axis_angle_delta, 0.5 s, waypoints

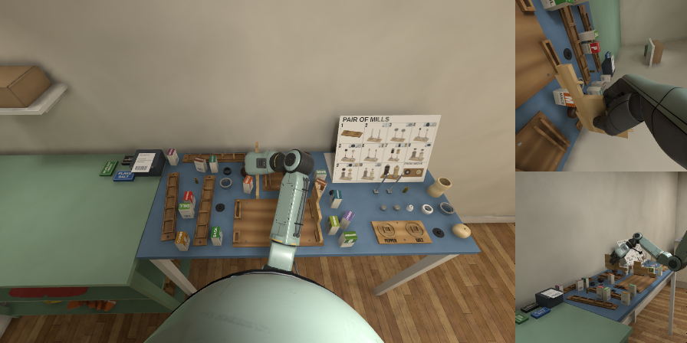R 695 54 161, 70 5 -71, -9 100 -2, 5, tips 20 45 148, 31 69 150, 9 69 149, -14 51 67. Base. Head 5 50. Camera 107 6 835, 64 5 -77, 8 -100 0

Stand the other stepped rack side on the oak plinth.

position: -11.0 5.0 -0.3; rotation: 0.57 0.18 0.80 0.7; gripper: 0.0; thumb: 0.1 1.5 -0.5; index: -0.1 -0.8 -0.3; middle: -0.1 -0.8 -0.3; ring: 0.0 -0.1 0.1
